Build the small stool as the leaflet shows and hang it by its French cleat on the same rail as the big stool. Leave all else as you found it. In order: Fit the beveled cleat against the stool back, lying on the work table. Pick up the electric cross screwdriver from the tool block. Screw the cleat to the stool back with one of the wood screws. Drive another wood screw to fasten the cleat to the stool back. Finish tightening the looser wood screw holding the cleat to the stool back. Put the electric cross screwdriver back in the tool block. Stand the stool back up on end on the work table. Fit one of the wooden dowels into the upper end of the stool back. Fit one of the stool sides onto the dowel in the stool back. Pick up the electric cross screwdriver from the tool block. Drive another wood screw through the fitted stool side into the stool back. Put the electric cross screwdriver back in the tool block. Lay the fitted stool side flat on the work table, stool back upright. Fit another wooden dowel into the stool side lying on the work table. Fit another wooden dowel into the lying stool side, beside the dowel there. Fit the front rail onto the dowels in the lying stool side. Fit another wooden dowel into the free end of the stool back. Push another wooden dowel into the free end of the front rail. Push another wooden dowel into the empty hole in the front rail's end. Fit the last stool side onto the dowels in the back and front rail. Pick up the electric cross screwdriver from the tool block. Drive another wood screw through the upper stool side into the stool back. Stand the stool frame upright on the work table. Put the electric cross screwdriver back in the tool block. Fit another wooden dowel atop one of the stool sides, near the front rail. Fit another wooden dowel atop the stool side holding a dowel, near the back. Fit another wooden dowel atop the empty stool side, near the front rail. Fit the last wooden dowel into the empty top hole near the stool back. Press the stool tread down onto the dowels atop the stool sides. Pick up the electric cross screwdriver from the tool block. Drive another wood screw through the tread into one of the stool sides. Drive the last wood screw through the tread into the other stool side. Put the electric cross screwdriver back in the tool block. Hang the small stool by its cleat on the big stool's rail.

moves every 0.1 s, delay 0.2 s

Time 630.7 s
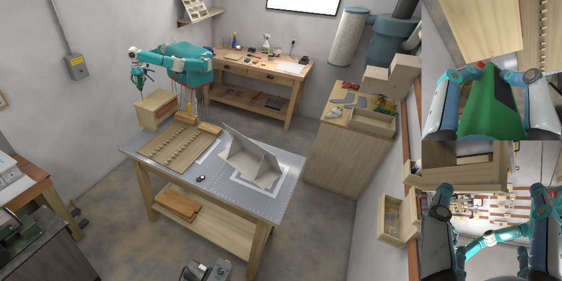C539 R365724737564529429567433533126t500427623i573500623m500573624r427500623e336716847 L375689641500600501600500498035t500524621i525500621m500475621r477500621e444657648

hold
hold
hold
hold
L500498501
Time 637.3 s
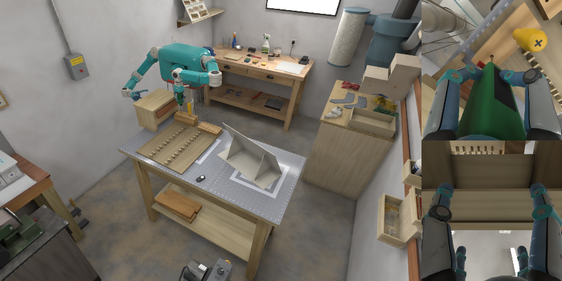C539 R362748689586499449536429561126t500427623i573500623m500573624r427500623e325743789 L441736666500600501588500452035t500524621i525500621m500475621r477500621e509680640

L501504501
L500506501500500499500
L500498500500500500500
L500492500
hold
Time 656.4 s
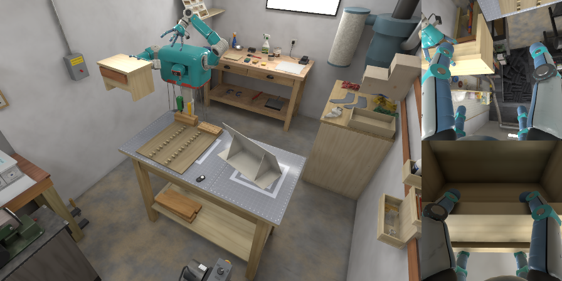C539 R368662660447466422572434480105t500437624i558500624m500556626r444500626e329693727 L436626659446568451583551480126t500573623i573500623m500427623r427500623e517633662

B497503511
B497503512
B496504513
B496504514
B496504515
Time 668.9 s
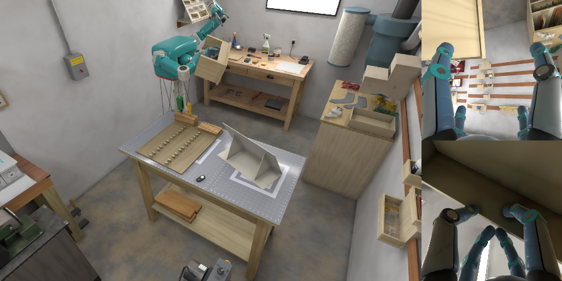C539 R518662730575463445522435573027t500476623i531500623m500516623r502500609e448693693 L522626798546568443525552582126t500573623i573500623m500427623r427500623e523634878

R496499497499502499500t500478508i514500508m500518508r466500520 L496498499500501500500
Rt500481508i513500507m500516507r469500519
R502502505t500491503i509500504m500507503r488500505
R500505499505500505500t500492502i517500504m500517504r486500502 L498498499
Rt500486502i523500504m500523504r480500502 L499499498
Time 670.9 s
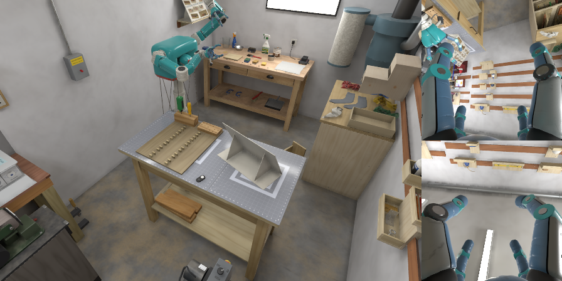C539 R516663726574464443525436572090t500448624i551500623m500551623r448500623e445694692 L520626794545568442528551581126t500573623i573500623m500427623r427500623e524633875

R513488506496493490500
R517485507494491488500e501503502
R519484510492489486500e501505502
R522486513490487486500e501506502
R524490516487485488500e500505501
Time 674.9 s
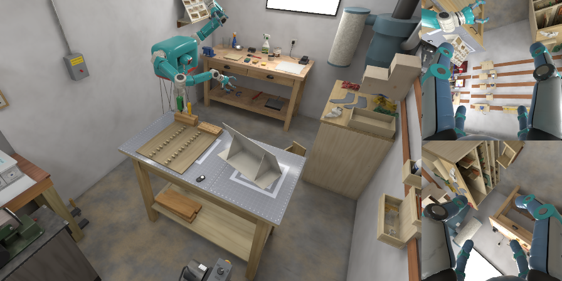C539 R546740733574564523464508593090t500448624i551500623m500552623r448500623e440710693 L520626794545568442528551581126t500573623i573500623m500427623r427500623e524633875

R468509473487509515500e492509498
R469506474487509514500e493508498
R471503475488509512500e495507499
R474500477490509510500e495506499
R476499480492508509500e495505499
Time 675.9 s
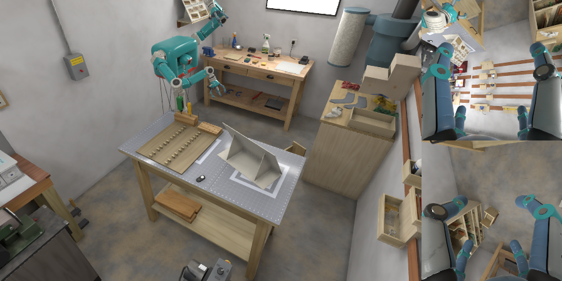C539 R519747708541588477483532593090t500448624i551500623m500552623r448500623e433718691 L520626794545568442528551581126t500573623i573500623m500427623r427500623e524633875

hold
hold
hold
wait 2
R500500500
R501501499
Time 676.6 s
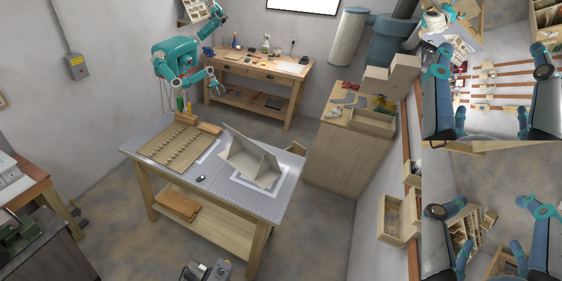C539 R518747708540588475484533593090t500448624i551500623m500552623r448500623e433718691 L520626794545568442528551581126t500573623i573500623m500427623r427500623e524633875

hold
R500499500
hold
hold
hold
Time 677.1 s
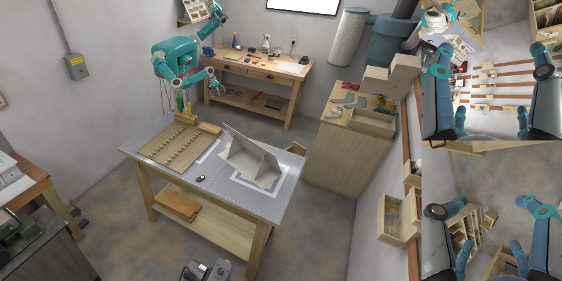C539 R519748707540588475484533593090t500448624i551500623m500552623r448500623e433718691 L520626794545568442528551581126t500573623i573500623m500427623r427500623e524633875

B503500503
B509500508
B516500516
B523500525
R502500500 B529501532
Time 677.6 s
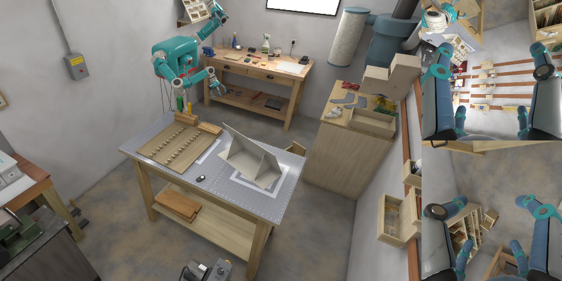C539 R521747707540588476483533593090t500448624i551500623m500552623r448500623e435718690 L521626794545568442527551581126t500573623i573500623m500427623r427500623e525633874

R501500501500499500500 L501499501 B535502538
B542504541
B547505543
B552506544
R501499500 B557507545
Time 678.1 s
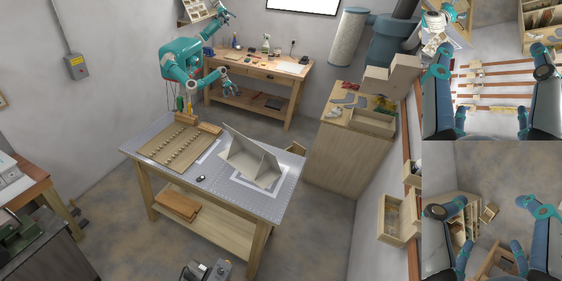C539 R550747711543588482470533590090t500448624i551500623m500552623r448500623e463718683 L539626798552568448516551584126t500573623i573500623m500427623r427500623e531633878

B562508543
B565509542
B568510543
R500499501 B570511544
L499499501 B572512544
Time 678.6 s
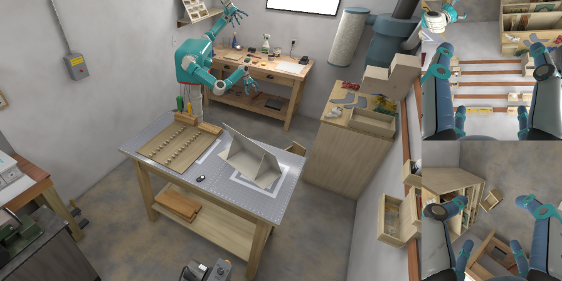C539 R598748727546588492451533581090t500448624i551500623m500552623r448500623e518718681 L567626809563568462497551586126t500573623i573500623m500427623r427500623e541634885

B573514544
B574515544
B575516545
B575517544
B575518542
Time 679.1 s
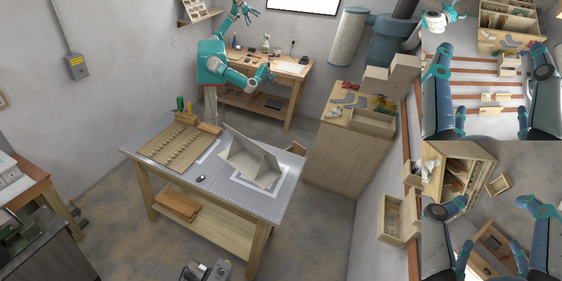C539 R647748755547588503433533566090t500448624i551500623m500552623r448500623e580718690 L598626826570568478476551582126t500573623i573500623m500427623r427500623e554634894

B573519540
B569519538
B566520534
B562521529
B557522525
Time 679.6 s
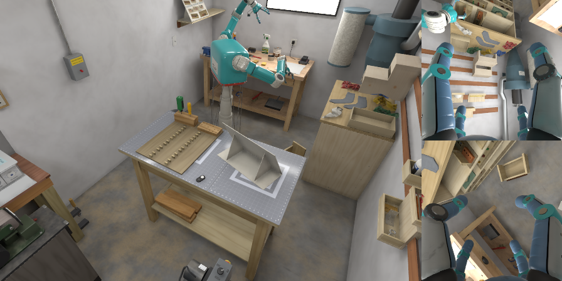C539 R687748792545588514419533549090t500448624i551500623m500552623r448500623e638718714 L623626850573568495457551574126t500573623i573500623m500427623r427500623e564634906

B552522521
B546523517
B540524512
B533525506
B527526500
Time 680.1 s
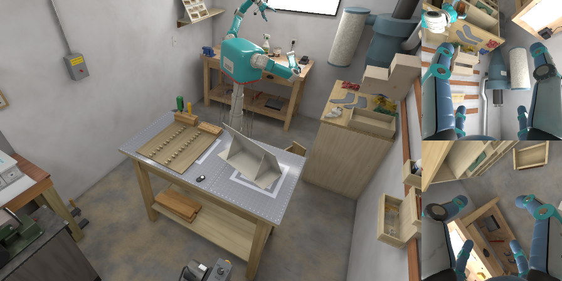C539 R712748823542589521412533535090t500448624i551500623m500552623r448500623e678718740 L639626870573568507446551566126t500573623i573500623m500427623r427500623e571634916

B520526494
R498498498 B512527489
L497498498 B506528483
B509528479
B521527479
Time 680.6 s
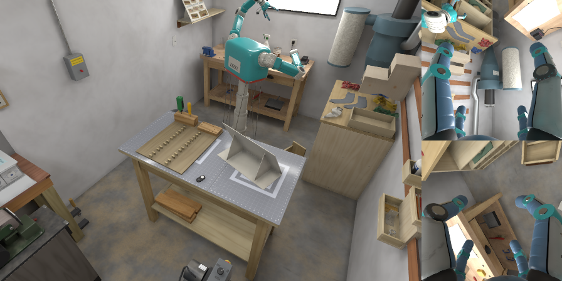C539 R720748836540588523410533529090t500448624i551500623m500552623r448500623e694718753 L645626879572568511442551563126t500573623i573500623m500427623r427500623e575633921

R502500501500501500500 B535526474
R506502503 B544525469
B546524465
B541523464
B530522467
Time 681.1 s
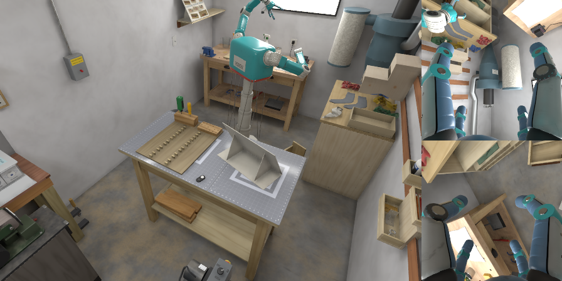C539 R736748844541588523411533531090t500448624i551500623m500552623r448500623e707718759 L661626887572568511442551563126t500573623i573500623m500427623r427500623e589633928

B516521471
hold
hold
B501519494
B502518498
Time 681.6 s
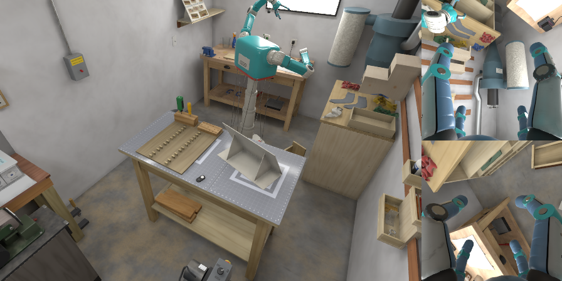C539 R747748841542588520413533536090t500448624i551500623m500552623r448500623e715718760 L674626888573568506446551567126t500573623i573500623m500427623r427500623e607633935

B503519496
B504519495
R499498499 B505519492
B505519491
B506519490
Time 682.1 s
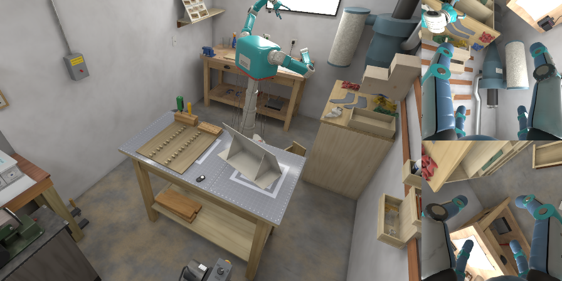C539 R749748843542588521413533536090t500448624i551500623m500552623r448500623e717718761 L676626890573568507446551566126t500573623i573500623m500427623r427500623e609634936

B507519489
B508519486
B508519484
B509519482
B509519481
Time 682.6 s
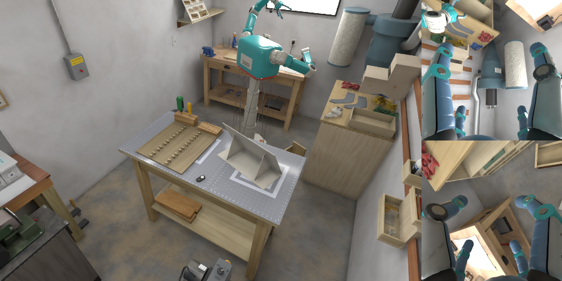C539 R753748846542588521412533535090t500448624i551500623m500552623r448500623e722718764 L679626892573568508445551566126t500573623i573500623m500427623r427500623e612634938

B509519479
B509518478
B509518477
B509518477
B509518476
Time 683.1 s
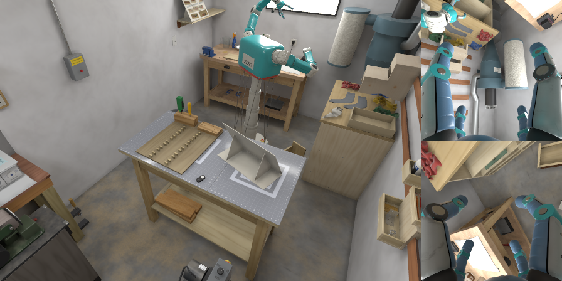C539 R758748849542588521412533535090t500448624i551500623m500552623r448500623e727718767 L684626895573568508445551566126t500573623i573500623m500427623r427500623e616634940

L499499499 B509518476
B509517476
B508517476
B507517477
B507516481
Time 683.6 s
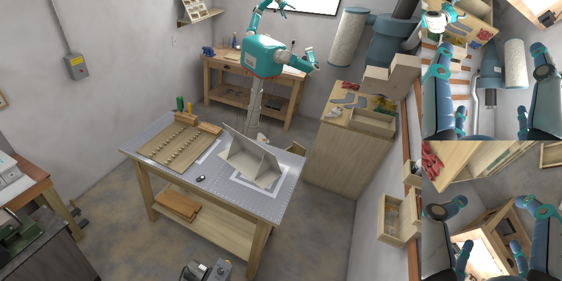C539 R763748850542588521413533536090t500448624i551500623m500552623r448500623e731718769 L690626897573568507446551566126t500573623i573500623m500427623r427500623e622634943

B506516482
B505516482
B505515485
B504515487
B502515488
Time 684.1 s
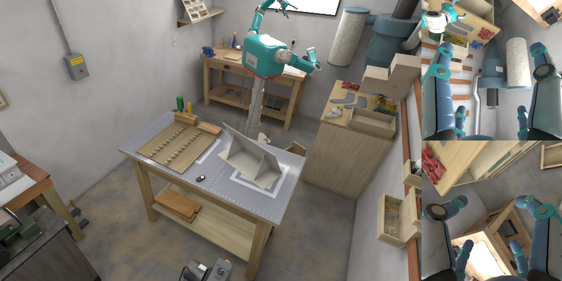C539 R767748849542588520413533537090t500448624i551500623m500552623r448500623e734718768 L695626897573568505447551567126t500573623i573500623m500427623r427500623e629633945

B501515491
hold
hold
B500514498
hold
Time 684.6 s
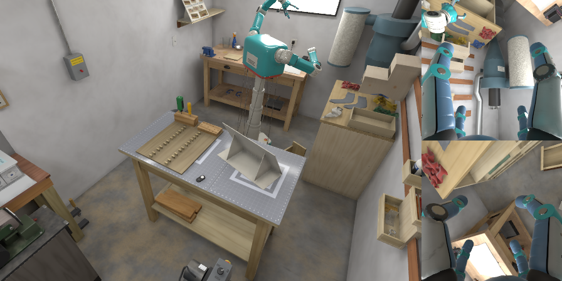C539 R769748847543588519414533539090t500448624i551500623m500552623r448500623e734718767 L697626897573568504449551569126t500573623i573500623m500427623r427500623e633633946

hold
B500514500
hold
B501514500
B501514500
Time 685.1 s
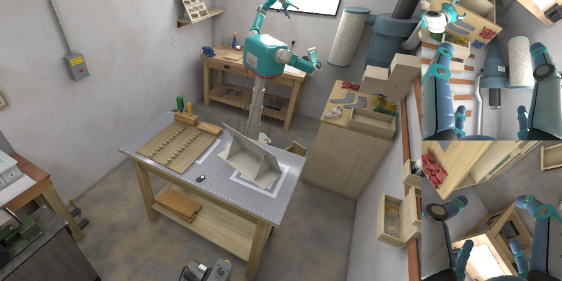C539 R769748847543588519414533539090t500448624i551500623m500552623r448500623e734718767 L698626897573568504449551569126t500573623i573500623m500427623r427500623e634634946

B501514499
B502514498
B503514498
B503514498
B502514497
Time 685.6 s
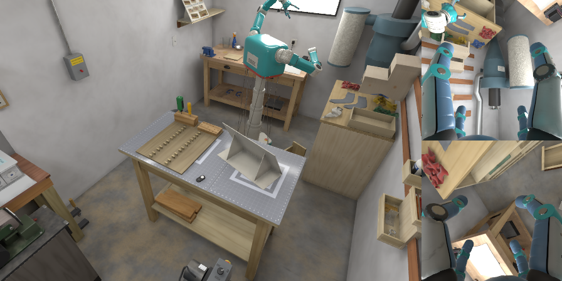C539 R770748847543588519414533539090t500448624i551500623m500552623r448500623e736718767 L699626897573568504449551569126t500573623i573500623m500427623r427500623e635634946

B502514497
B503514497
L498498499 B504514497
B504514496
B504514495
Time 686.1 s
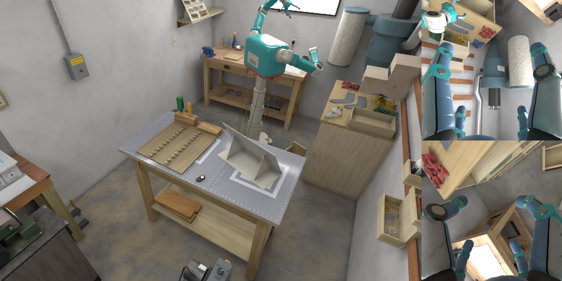C539 R772748848543588519414533539090t500448624i551500623m500552623r448500623e738718768 L701626898573568504449551569126t500573623i573500623m500427623r427500623e637634947

B504514494
B504514494
B504514493
B504514493
B504514493
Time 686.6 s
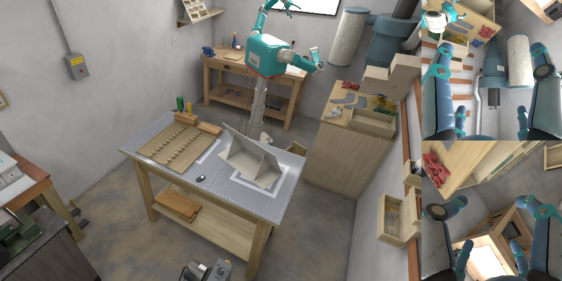C539 R775748849543588519414533539090t500448624i551500623m500552623r448500623e740718769 L703626899573568504448551569126t500573623i573500623m500427623r427500623e639633948

B505514492
B505514492
B504514491
B504513491
B504513491
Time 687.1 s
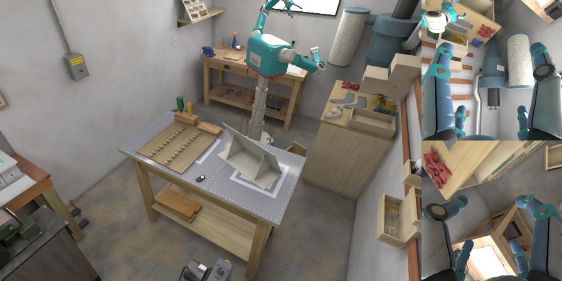C539 R778748851543588519414533539090t500448624i551500623m500552623r448500623e743718771 L706626901573568504448551569126t500573623i573500623m500427623r427500623e642633949

B504513491
B504513491
B504513491
B504513491
B504513490
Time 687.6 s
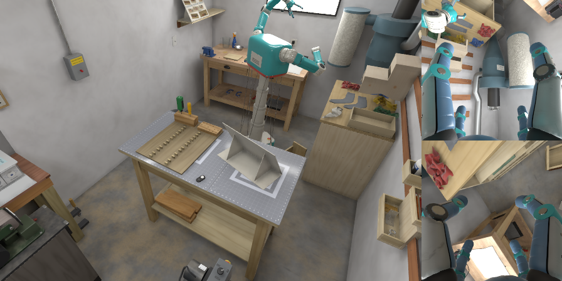C539 R780748851543588519414533539090t500448624i551500623m500552623r448500623e745718771 L709626901573568504449551569126t500573623i573500623m500427623r427500623e645633951

B503513490
B503513491
B503513493
B503513494
B502512494
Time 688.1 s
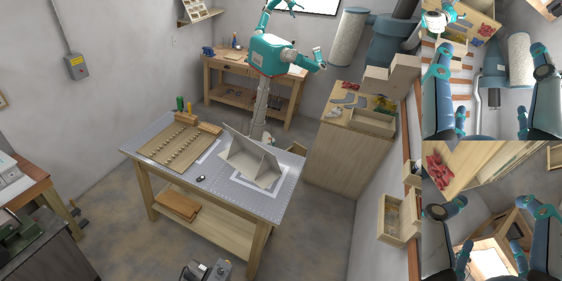C539 R783748851543588519415533540090t500448624i551500623m500552623r448500623e747718772 L712626902573568503449551569126t500573623i573500623m500427623r427500623e648633952

B502512494
B502512495
B501512496
B501512496
hold
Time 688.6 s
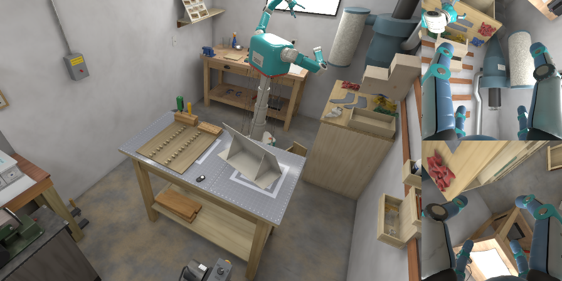C539 R784748851543588518415533541090t500448624i551500623m500552623r448500623e748718772 L714626902573568503450551569126t500573623i573500623m500427623r427500623e650633952

B500512497
hold
hold
B500512500
B501512501
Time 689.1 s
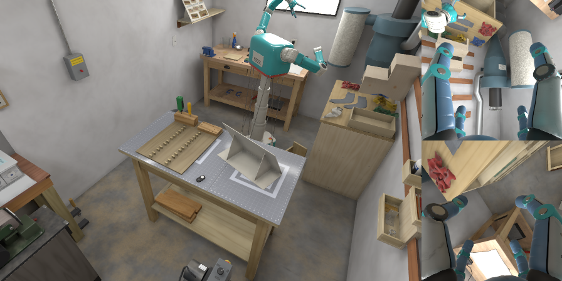C539 R785748850543588518415533541090t500448624i551500623m500552623r448500623e748718771 L715626902573568502450551570126t500573623i573500623m500427623r427500623e652633953

B502512500
B503512500
B504512499
B505512497
B507512495
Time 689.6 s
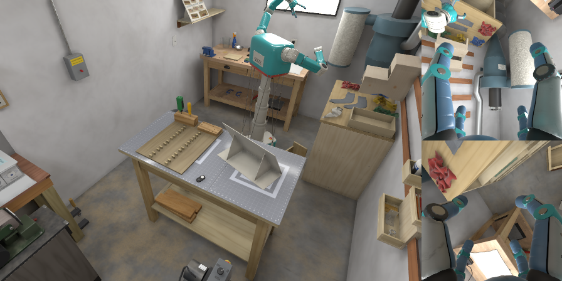C539 R786748851543588518415533541090t500448624i551500623m500552623r448500623e750718772 L716626903573568502450551570126t500573623i573500623m500427623r427500623e653633953

B508512494
B509512490
B509512489
B509512487
B509512486
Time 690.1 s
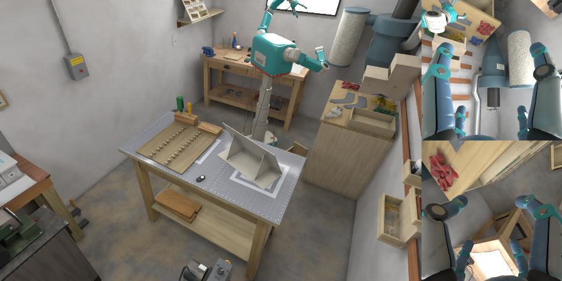C539 R790748854543588519415533540090t500448624i551500623m500552623r448500623e754718775 L720626905573568503449551569126t500573623i573500623m500427623r427500623e655633955

B509512485
B508512485
B507512484
B506511485
B505511487
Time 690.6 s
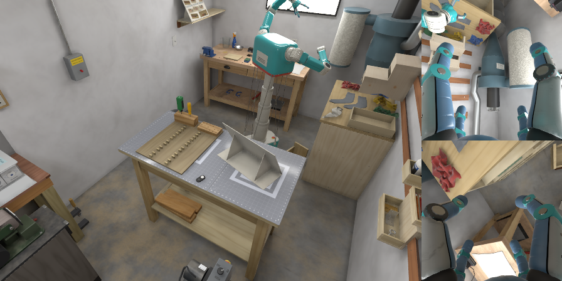C539 R795748856543588518415533540090t500448624i551500623m500552623r448500623e759718776 L725626907573568503449551569126t500573623i573500623m500427623r427500623e661633957

B503511489
hold
hold
hold
B500510500
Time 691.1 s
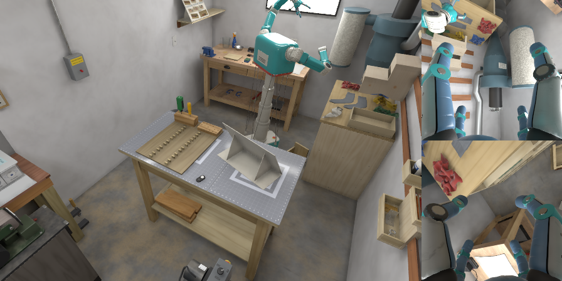C539 R798748853544588517416533543090t500448624i551500623m500552623r448500623e760718775 L729626906573568501451551571126t500573623i573500623m500427623r427500623e666633958

B501510500
hold
B501510500
B502510500
B502510499
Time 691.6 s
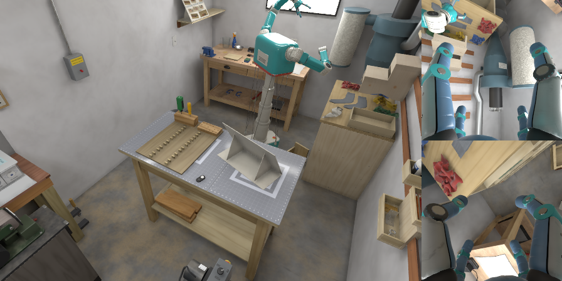C539 R798748853544588517416533543090t500448624i551500623m500552623r448500623e760718775 L729626906573568501451551571126t500573623i573500623m500427623r427500623e667633958

B502510499
B502510499
B502510499
B503510498
B503510498
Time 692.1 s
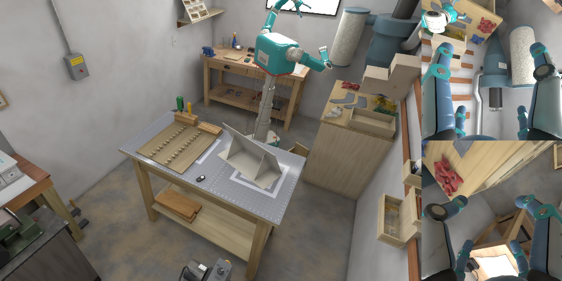C539 R799748854544588517416533543090t500448624i551500623m500552623r448500623e761718775 L730626907573568501451551571126t500573623i573500623m500427623r427500623e668633958

B503510498
B504510497
B504510497
B504510496
B504510496
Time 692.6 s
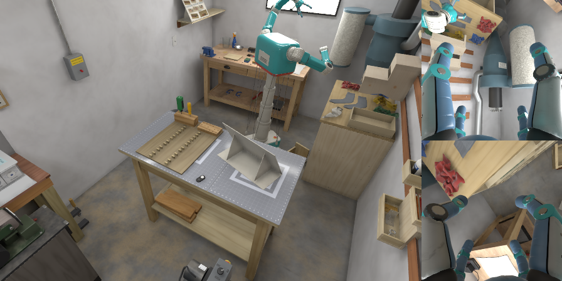C539 R801748855544588517416533543090t500448624i551500623m500552623r448500623e763718776 L732626907573568501451551571126t500573623i573500623m500427623r427500623e670633959

B504510496
B505510495
B505510495
B504510494
B505509494
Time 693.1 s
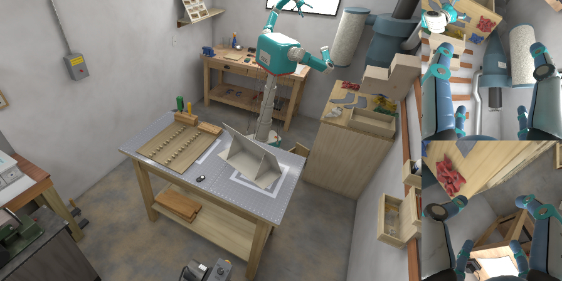C539 R804748856544588517416533543090t500448624i551500623m500552623r448500623e766718777 L735626908573568501451551571126t500573623i573500623m500427623r427500623e673633960

B505509494
B505509493
B505509493
B504509493
B504509492
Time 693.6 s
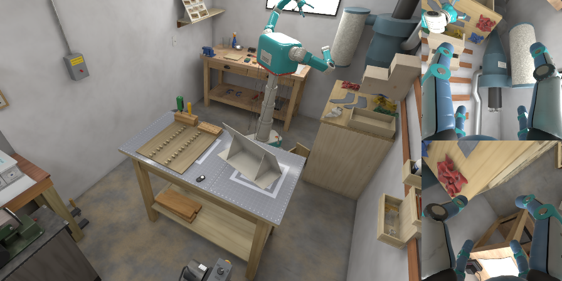C539 R807748857544588517416533543090t500448624i551500623m500552623r448500623e769718778 L738626910573568501451551571126t500573623i573500623m500427623r427500623e675633961

B505509493
B505509493
B504509493
B504509492
B504509493
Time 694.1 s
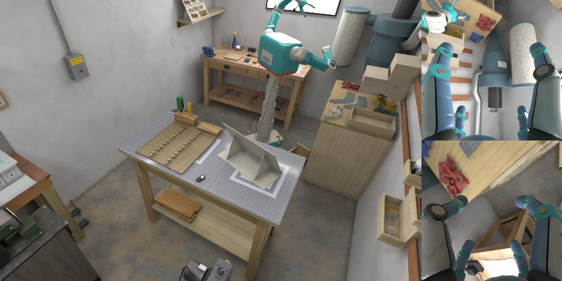C539 R810748857544588517416533543090t500448624i551500623m500552623r448500623e771718779 L741626910573568501452551571126t500573623i573500623m500427623r427500623e678633962

R498498499 B503509493
B503509494
B503509495
B503508495
B503508495
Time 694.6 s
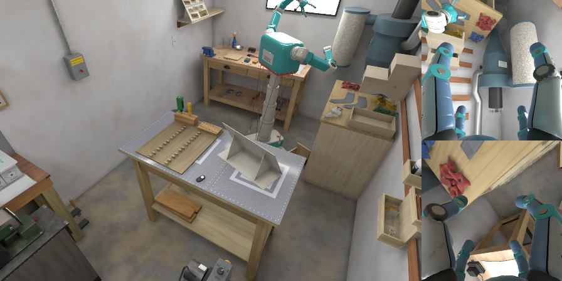C539 R812748857544588517416533544090t500448624i551500623m500552623r448500623e773718779 L743626911573568500452551571126t500573623i573500623m500427623r427500623e681633963

B502508495
B502508495
B502508497
hold
B501508497
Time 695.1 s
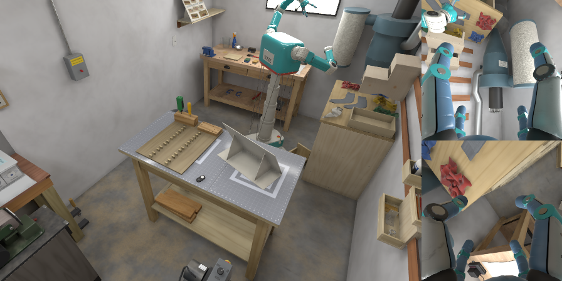C539 R813748857544588517417533544090t500448624i551500623m500552623r448500623e774718779 L745626911573568500453551571126t500573623i573500623m500427623r427500623e684633964

hold
hold
hold
B500508501
B502508500
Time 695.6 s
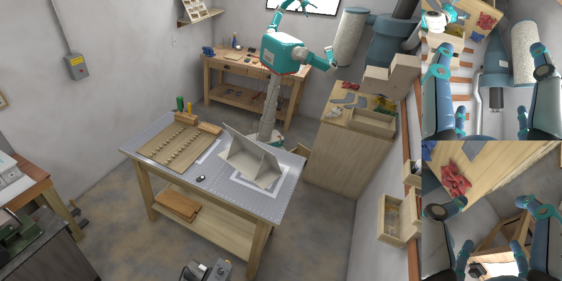C539 R814748856544588516417533545090t500448624i551500623m500552623r448500623e774718779 L746626911573568499453551572126t500573623i573500623m500427623r427500623e685633964

B504508500
B505508499
B507508497
B497500500
B487499500
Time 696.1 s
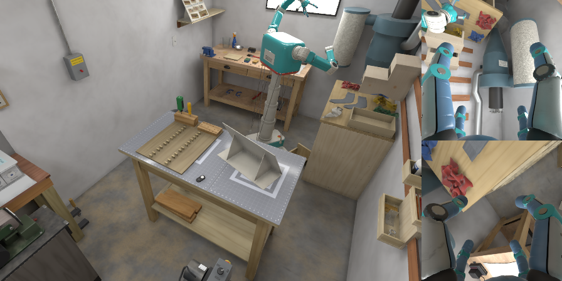C539 R816748858544588516417533544090t500448624i551500623m500552623r448500623e776718779 L748626912573568499453551572126t500573623i573500623m500427623r427500623e686633964

B488498506
hold
hold
hold
hold
